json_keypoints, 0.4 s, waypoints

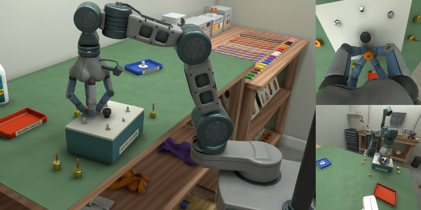R 565 165 1163, 0 0 -100, 87 50 0, 24, tips 0 -21 157, 22 0 157, 0 22 156, -21 0 157. Base. Camera 150 1064 1653, 21 -87 -44, -97 -26 5
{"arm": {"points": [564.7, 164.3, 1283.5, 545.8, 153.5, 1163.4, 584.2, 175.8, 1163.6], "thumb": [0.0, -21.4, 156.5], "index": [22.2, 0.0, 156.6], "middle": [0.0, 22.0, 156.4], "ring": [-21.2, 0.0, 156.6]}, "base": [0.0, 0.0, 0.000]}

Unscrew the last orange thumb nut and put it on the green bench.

{"arm": {"points": [566.4, 163.9, 1284.4, 564.0, 149.5, 1164.4, 568.5, 178.9, 1164.5], "thumb": [0.0, -8.7, 150.8], "index": [1.2, 0.0, 145.6], "middle": [0.0, 2.2, 146.5], "ring": [-1.7, 0.0, 146.0]}}
